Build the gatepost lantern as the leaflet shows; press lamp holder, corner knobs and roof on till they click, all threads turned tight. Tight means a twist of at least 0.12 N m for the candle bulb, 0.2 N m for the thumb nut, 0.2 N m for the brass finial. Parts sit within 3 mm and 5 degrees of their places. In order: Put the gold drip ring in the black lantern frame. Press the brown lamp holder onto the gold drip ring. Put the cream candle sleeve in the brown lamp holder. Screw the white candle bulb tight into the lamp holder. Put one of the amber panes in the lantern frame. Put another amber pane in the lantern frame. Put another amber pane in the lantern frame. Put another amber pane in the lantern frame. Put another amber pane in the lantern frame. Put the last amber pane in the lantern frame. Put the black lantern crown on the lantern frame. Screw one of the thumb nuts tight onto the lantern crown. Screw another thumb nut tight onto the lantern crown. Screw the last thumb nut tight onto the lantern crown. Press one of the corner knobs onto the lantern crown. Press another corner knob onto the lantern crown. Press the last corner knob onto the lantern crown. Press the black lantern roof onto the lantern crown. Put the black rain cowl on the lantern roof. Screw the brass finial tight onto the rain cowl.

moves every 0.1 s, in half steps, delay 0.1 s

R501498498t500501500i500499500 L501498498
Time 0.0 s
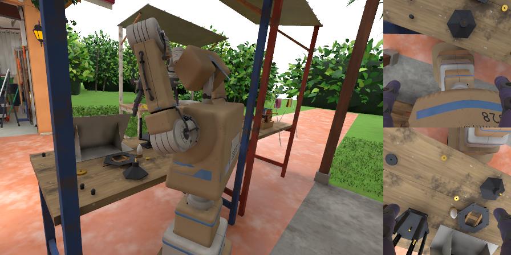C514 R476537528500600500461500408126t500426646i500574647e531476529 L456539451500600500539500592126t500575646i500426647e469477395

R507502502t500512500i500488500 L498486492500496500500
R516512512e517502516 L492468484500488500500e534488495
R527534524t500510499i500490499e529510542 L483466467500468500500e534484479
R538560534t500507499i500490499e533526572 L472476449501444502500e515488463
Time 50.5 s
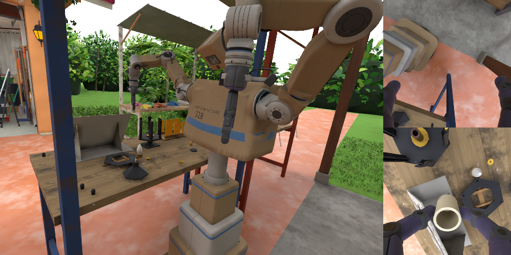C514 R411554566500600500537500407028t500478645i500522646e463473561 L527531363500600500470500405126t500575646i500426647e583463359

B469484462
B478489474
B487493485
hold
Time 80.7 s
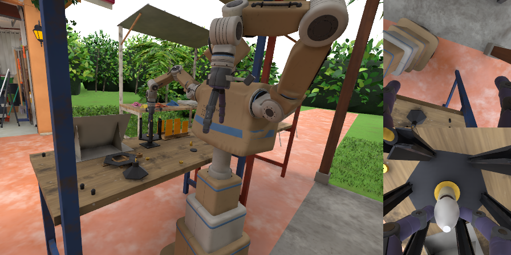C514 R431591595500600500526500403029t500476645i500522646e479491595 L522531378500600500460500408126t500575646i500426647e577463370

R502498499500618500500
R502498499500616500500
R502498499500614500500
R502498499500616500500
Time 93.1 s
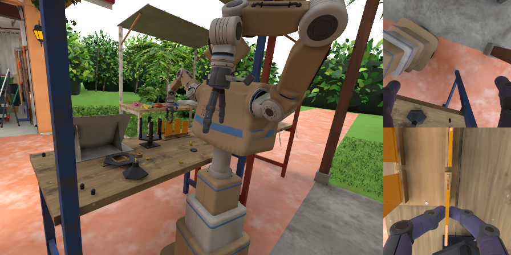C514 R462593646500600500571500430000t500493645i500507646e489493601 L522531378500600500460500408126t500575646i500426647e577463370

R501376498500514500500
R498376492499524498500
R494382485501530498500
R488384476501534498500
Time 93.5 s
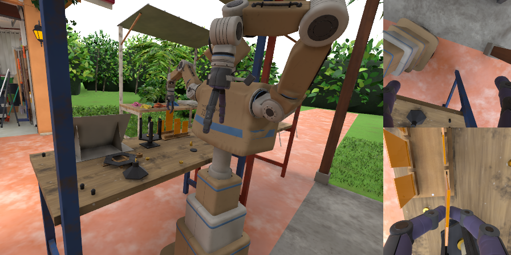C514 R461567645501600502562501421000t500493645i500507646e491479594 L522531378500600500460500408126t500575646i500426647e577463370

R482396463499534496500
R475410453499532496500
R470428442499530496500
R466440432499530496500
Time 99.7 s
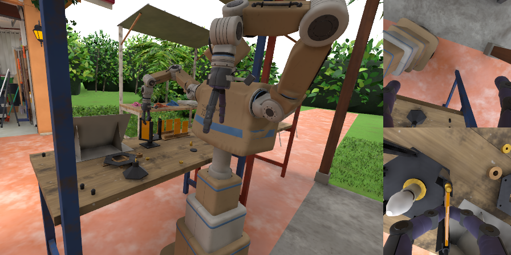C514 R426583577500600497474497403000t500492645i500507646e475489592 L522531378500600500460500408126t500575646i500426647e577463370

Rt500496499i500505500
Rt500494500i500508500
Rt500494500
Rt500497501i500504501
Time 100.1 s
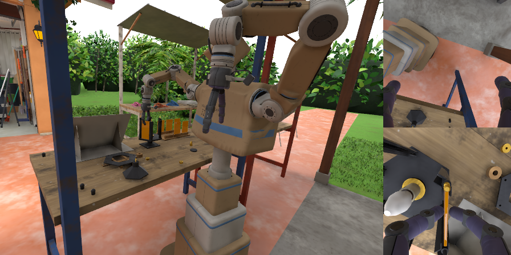C514 R426583577500600497475497403008t500487645i500511646e474490592 L522531378500600500460500408126t500575646i500426647e577463370

hold
hold
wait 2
R504474499
R504450499t500499500i500501500
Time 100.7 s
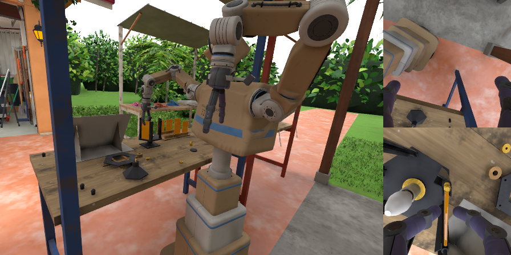C514 R426583577500600497475497403015t500484646i500516647e474490592 L522531378500600500460500408126t500575646i500426647e577463370

R504432499
R505420503500498500500
R507426513500492500500
R511436526500486500500
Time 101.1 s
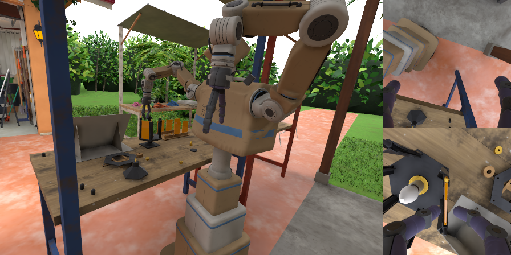C514 R426570577499600497475497403017t500483646i500516647e478482590 L522531378500600500460500408126t500575646i500426647e577463370

R516454547500478500500
R522470562502472499500
R525486572502468499500
R525498572502468499500
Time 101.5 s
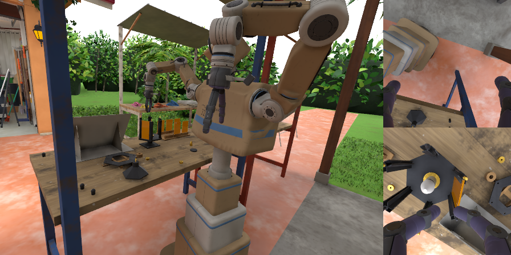C514 R429560586500600497490497401017t500483646i500517647e483476589 L522531378500600500460500408126t500575646i500426647e577463370

R523506564502470499500
R519508549502476499500
R515506535502484499500
R512504524502490499500
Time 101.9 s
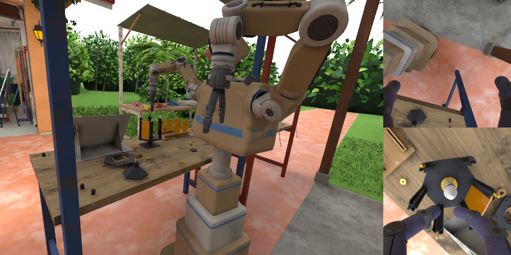C514 R433562600501600497512497401017t500483646i500517647e486476590 L522531378500600500460500408126t500575646i500426647e577463370

R507500513502494501500
hold
hold
hold
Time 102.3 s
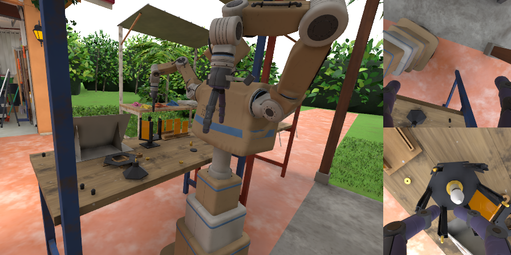C514 R434563604500600498517498401017t500483646i500517647e486476590 L522531378500600500460500408126t500575646i500426647e577463370

hold
hold
B498493500
B494482500
B490472500
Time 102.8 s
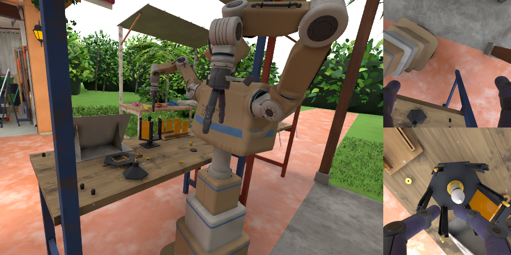C514 R434562605500600499517499401017t500483646i500517647e486476591 L522531379500600500460500408126t500575646i500426647e576463371

B487465501
B486463501
B487464500
B490472500
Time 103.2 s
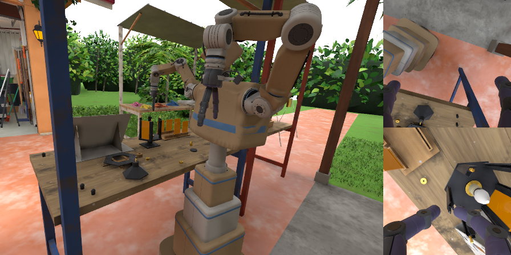C514 R430563622500600498517498401017t500483646i500517647e483476606 L519530396500600500460500408126t500575646i500426647e574462386

B494483500
hold
hold
hold
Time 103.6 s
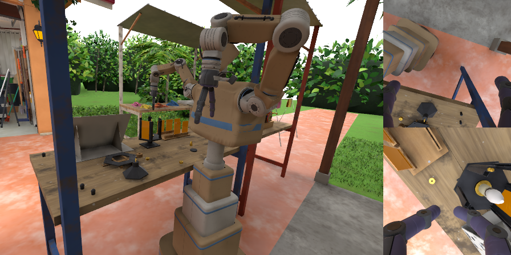C514 R429563627500600498517498401017t500483646i500517647e482476614 L517531402500600500460500408126t500575646i500426647e572463394

hold
hold
hold
hold
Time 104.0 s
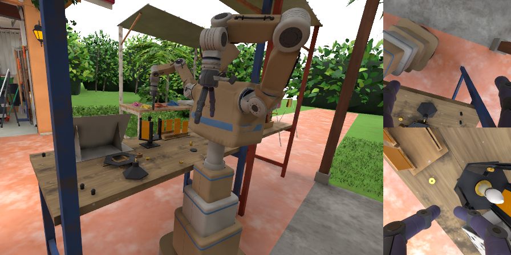C514 R429563628500600498517498401017t500483646i500517647e481476614 L517531402500600500460500408126t500575646i500426647e572462394

hold
R511502518500490500500
R519512543500478500500
R527522572502466499500
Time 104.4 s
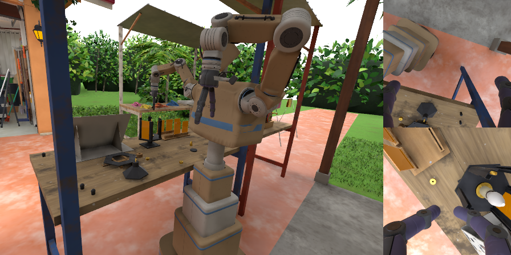C514 R430563630501600498522498402017t500483646i500517647e481476614 L517531402500600500460500408126t500575646i500426647e572463394

R532528593502456501500
R535534603502452501500
R535536603502452501500
R530542591502456501500
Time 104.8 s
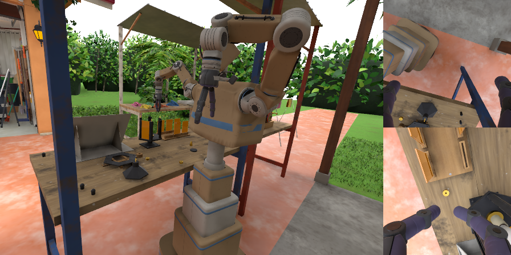C514 R436571650501600498552498414017t500483646i500517647e480480616 L517531402500600500460500408126t500575646i500426647e572463394

R525546574502462501500
R518548553502474501500
R512544532503486503500
R508538514
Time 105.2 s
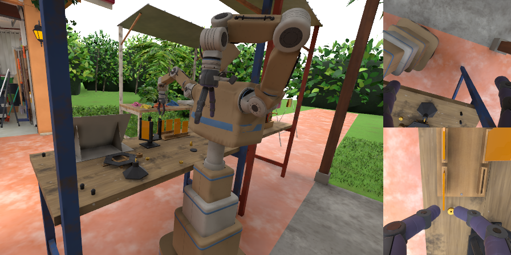C514 R440581665501600499571499429017t500483646i500517647e476491620 L517531402500600500460500408126t500575646i500426647e572463394

R505526505 L504498499
R502512501502500499500
hold
hold
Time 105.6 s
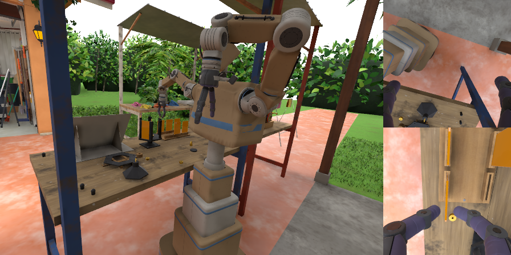C514 R440587666500600500572500430017t500483646i500517647e476495622 L517531402500600500460500408126t500575646i500426647e572463394

hold
R504516499
R502536501
R502542501
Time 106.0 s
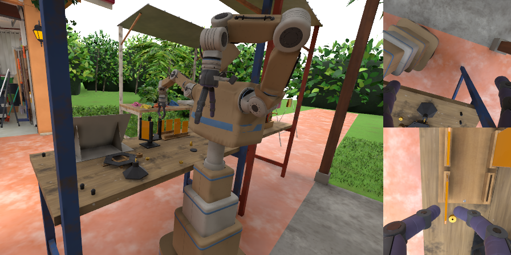C514 R440589666500600500572500431017t500483646i500517647e475496622 L517531402500600500460500408126t500575646i500426647e572463394

R502542499502500501500
R501532498
R504520499
R504508499
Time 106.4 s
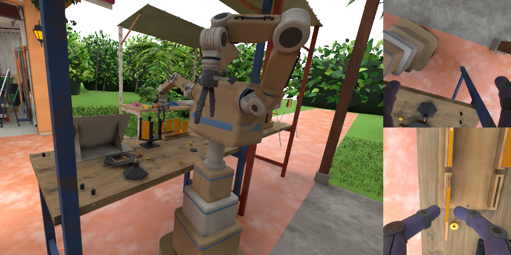C514 R440598666500600500572500430017t500483646i500517647e475502624 L517531402500600500460500408126t500575646i500426647e572463394

hold
hold
Rt500505500i500494500
hold
Rt500505500i500494500
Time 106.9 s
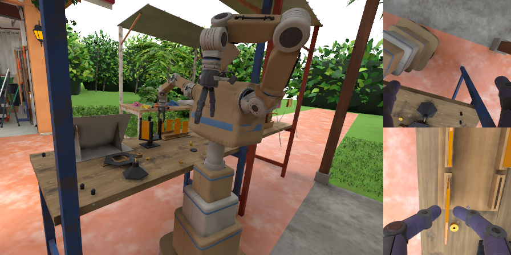C514 R440599667500600501572501431012t500485646i500514647e474503624 L517531402500600500460500408126t500575646i500426647e572463394

Rt500505500i500494499
Rt500505500i500494500
Rt500505500i500494500
Rt500504498i500493497
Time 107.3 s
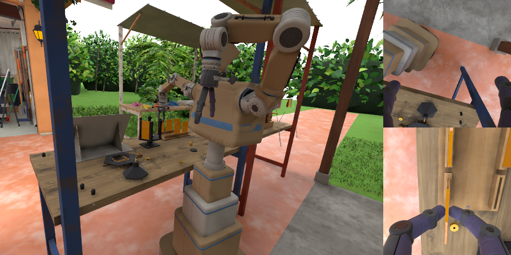C514 R440599667500600501572501431001t500490646i500508647e475502624 L517531402500600500460500408126t500575646i500426647e572463394

Rt500514493i500479488
Rt500522486i500468477
Rt500525484i500465475
Rt500525485
R504494499
R502488499
R502468499
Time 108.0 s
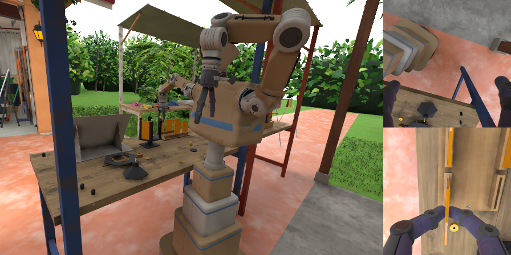C514 R440599667500600500572501431000t500492645i500506646e475502624 L517531402500600500460500408126t500575646i500426647e572463394

R504442499
R504410499500498500500
R503388497500492500500
R503380495499482498500
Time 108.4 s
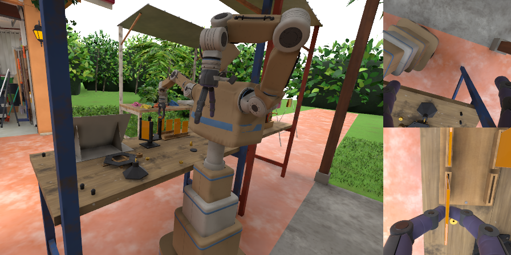C514 R440587667500600501572501431000t500492645i500506646e476495622 L517531402500600500460500408126t500575646i500426647e572463394

R499382490501474498500
R495388481501472498500
R493394473501470498500
R490406461501472498500
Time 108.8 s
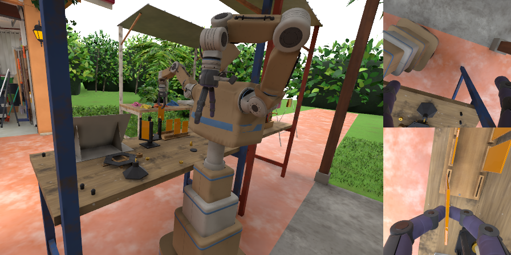C514 R440563665500600503583501444000t500492645i500506646e476480615 L517531402500600500460500408126t500575646i500426647e572463394

R487420452501474498500
R483432442501474498500
R479440433502474499500
R475454420502474499500
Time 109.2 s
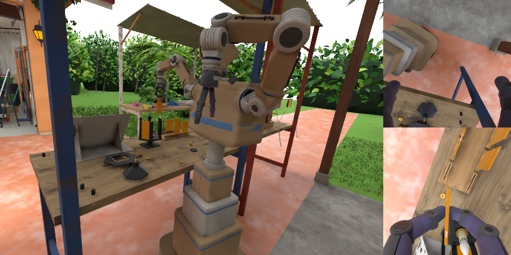C514 R436545655501600505593501462000t500492645i500506646e477468604 L517531402500600500460500408126t500575646i500426647e572463394

R472464410502472499500e508468461
R467472397502468499500e510482481
R463478388502466499500e507492494
R462480384502466499500e498496492
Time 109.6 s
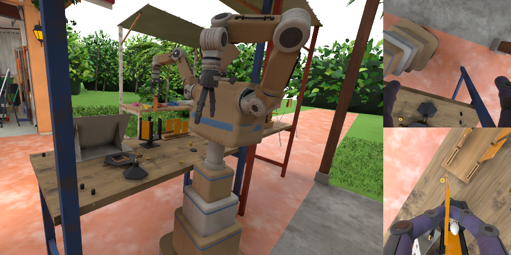C514 R430538636500600508599501483000t500492645i500506646e480461596 L517531402500600500460500408126t500575646i500426647e572463394

R462480386502466499500e488496487
R464480383502464499500e481498482
R464484383502466499500e474498478
R466494393500472500500e471502475
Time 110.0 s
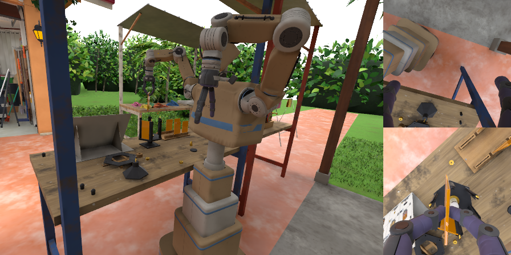C514 R421534611498599511600501509000t500492645i500506646e479460593 L517531402500600500460500408126t500575646i500426647e572462394

R470504407500478500500e469504477
R479520433498486501500
R486532454498492501500
R493536475e479520514
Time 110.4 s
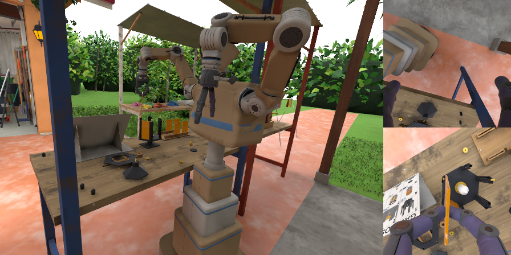C514 R414535591497599513596500526000t500492645i500506646e473460588 L517531402500600500460500408126t500575646i500426647e572462394

R499528490e483524523
R502514499e490516517
hold
R504496499
